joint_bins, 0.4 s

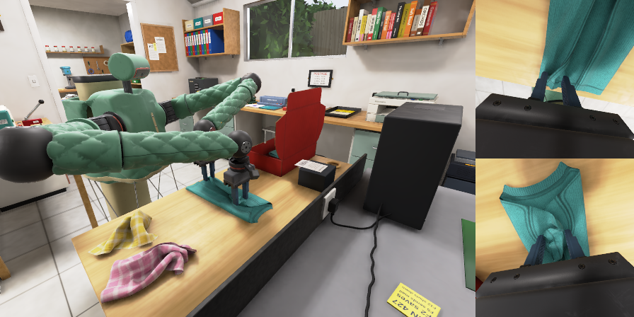R joints 108 48 -109 108 -81 80 -101, 750 -227 31, 1 2 -100, -36 -93 -2, 40. L joints 109 17 -106 119 101 -74 76, 555 -111 27, 0 2 -100, -36 -93 -2, 28. Torso joints 446. Base. Camera 1003 -838 468, -36 85 -39, 92 38 -2

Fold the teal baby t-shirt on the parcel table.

128 128 128 127 129 129 127 92 128 128 128 128 128 129 128 65 128 128 128 128
